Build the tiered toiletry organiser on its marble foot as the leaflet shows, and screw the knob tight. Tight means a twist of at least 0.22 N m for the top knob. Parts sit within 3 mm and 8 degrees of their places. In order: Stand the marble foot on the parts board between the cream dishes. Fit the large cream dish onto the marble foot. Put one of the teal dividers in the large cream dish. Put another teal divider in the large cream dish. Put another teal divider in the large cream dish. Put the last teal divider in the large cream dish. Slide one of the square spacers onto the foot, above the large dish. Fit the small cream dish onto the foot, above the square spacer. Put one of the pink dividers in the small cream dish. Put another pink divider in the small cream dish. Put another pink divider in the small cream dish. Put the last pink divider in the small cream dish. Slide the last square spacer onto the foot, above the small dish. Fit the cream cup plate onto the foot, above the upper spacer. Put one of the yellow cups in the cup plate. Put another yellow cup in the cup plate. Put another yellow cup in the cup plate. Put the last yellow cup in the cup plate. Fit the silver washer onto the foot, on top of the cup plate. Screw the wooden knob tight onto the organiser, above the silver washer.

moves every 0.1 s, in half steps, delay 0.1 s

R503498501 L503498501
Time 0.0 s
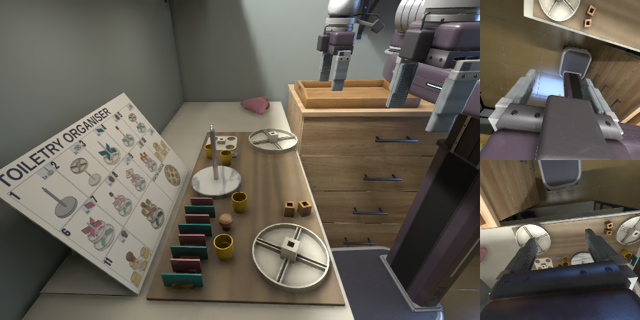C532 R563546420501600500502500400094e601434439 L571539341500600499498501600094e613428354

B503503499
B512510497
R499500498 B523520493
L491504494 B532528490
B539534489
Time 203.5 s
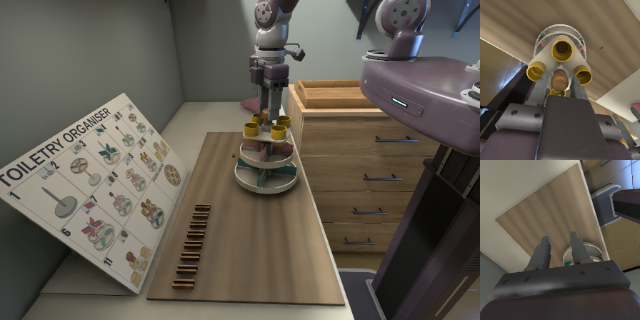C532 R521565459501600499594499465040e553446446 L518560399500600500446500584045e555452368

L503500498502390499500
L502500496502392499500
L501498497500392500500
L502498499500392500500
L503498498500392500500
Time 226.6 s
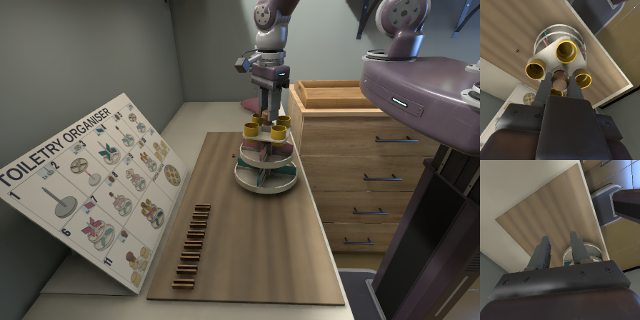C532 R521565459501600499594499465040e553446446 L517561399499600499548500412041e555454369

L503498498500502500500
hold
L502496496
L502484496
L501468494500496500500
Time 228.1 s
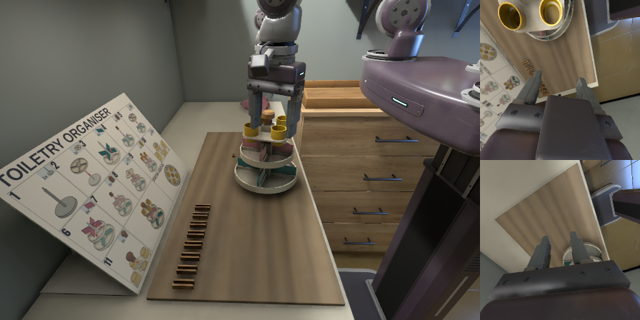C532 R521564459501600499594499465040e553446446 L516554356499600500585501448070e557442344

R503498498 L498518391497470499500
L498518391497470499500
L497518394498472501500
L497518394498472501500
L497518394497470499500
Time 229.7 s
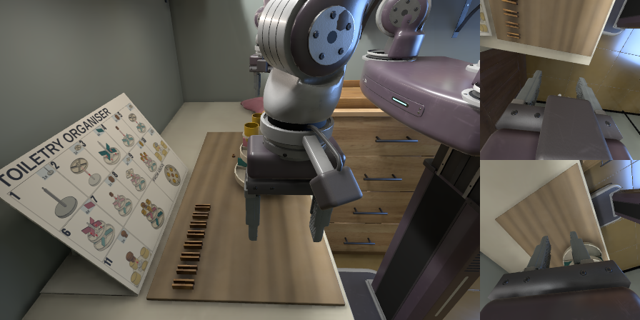C532 R522564459501600499594499465040e553446445 L515564304500600499600500495070e550448316

L503500501
hold
hold
hold
hold
hold
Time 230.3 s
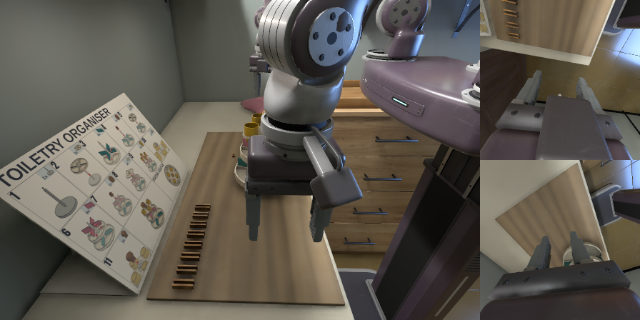C532 R522564459501600499594499465040e553446445 L515564304500600499600500495070e550448316

hold
hold
hold
hold
hold
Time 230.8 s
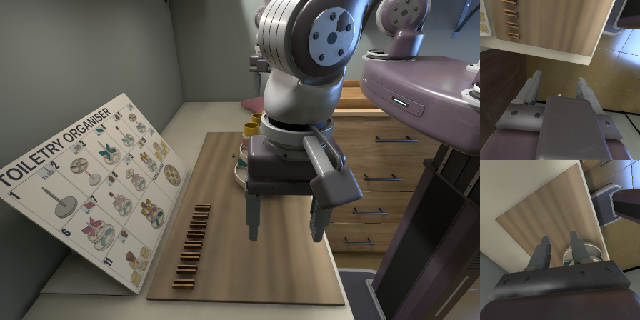C532 R522564459501600499594499465040e553446445 L515564304500600499600500495070e550448316

done
